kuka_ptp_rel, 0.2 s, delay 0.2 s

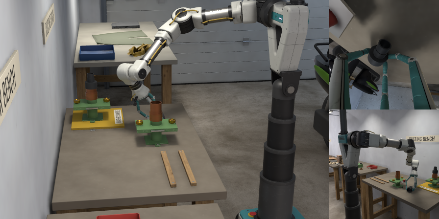R joints 84 26 -123 67 107 -86 104, 522 -299 852, -49 -22 -85, 40 -92 1, 43, tips 0 -53 201, 12 9 199, -11 10 199. Torso joints 476. Camera 921 1996 1707, -18 -93 -33, -98 19 0

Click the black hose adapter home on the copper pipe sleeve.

PTP_REL {A1 3.21, A2 4.83, A3 3.09, A4 6.78, A5 0.89, A6 1.69, A7 -2.90}
GRIP(27.6)
